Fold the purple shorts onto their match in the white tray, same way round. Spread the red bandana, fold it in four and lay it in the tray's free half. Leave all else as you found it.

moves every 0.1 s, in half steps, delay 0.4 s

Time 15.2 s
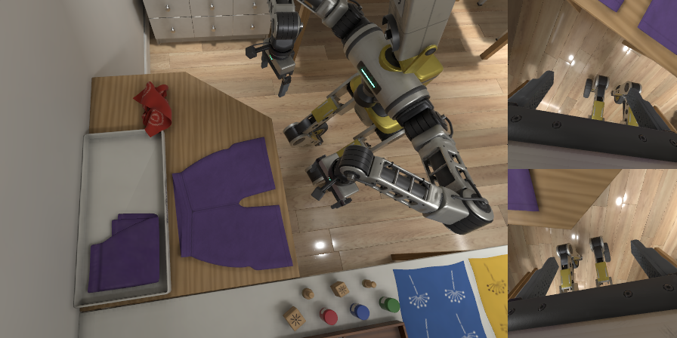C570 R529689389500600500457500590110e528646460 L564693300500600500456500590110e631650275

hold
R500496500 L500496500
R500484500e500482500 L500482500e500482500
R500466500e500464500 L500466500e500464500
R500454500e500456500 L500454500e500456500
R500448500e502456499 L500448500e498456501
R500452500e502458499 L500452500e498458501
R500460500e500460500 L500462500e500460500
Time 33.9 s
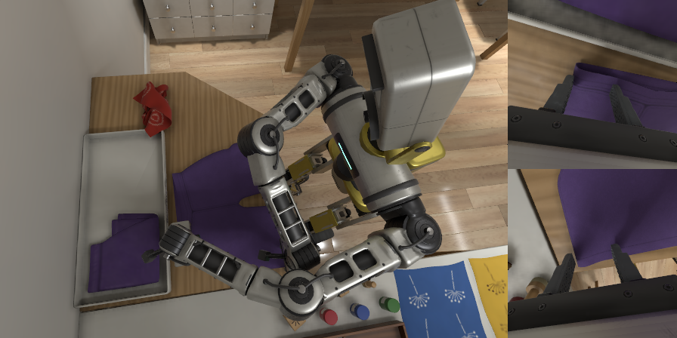C570 R539722252500600500483500599055e512643314 L465722261498600500483500599055e531652234

hold
L500504500499500498500
hold
hold
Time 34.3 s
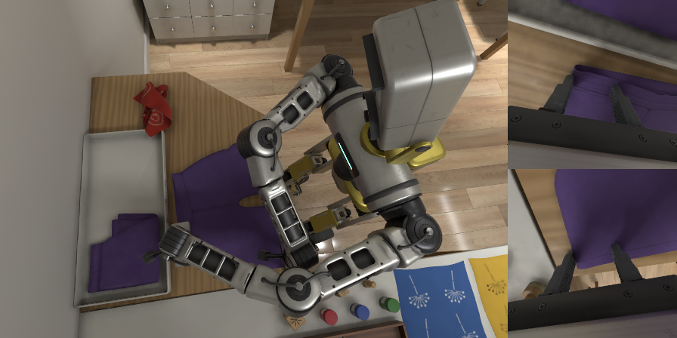C570 R539724252500600500483500599055e512646315 L465724261499600500483500599055e530654234

R499504503500500500493 L499504503500500500493
R499502506500500500490 L499504506500500500490
R499502506499500498494 L499504506500500500494
R499504506499500498490 L499504506500500500490
R500502507 L499504506
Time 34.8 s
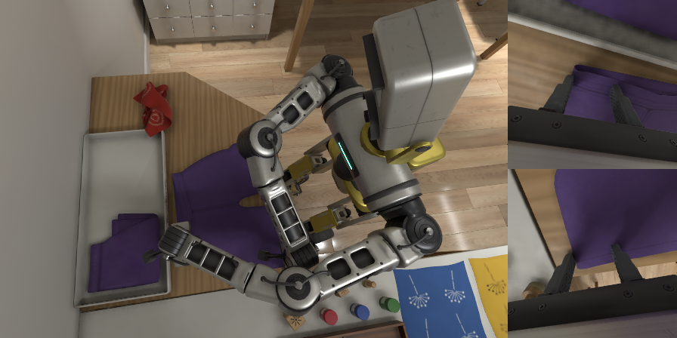C570 R539724252500600500483500599055e512646314 L465724261500600500483500599055e530654235

R498502508500500500495 L499504506500500500495
R498502508 L498504508
R500502507500500500494 L498504508500500500494
R500502507 L498504508
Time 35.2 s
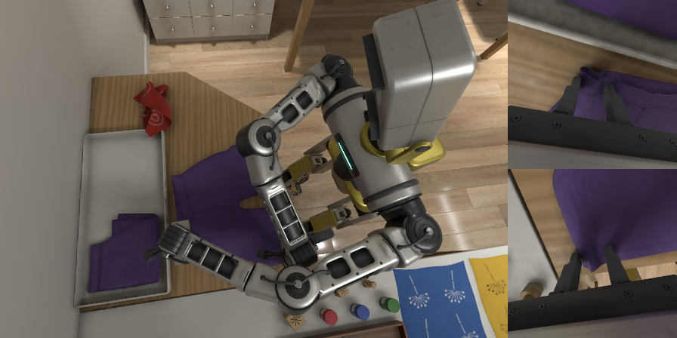C570 R539724253500600500483500599035e511645315 L465724262500600500483500599035e530654235

R500502507500500500494 L500504507500500500494
R500502507 L498504508
R500502507500500500494 L498504508500500500494
R500502507 L498504508
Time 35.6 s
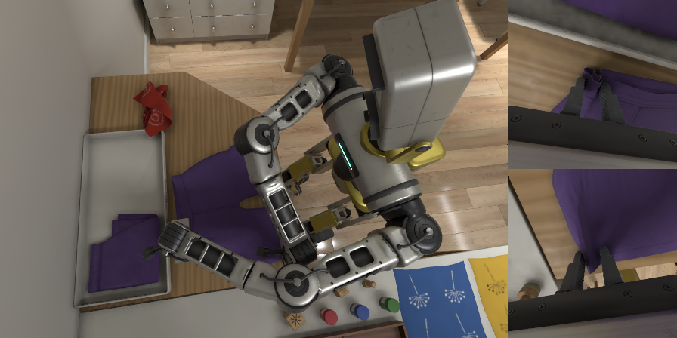C570 R538724254500600500483500599024e510645316 L465724264500600500483500599024e530654236

R500502507502500499494 L498504508500500500494
R498502508502500499494 L498504508500500500494
R498502508e496500505 L498504508e497494507
Re496500505 L498504508
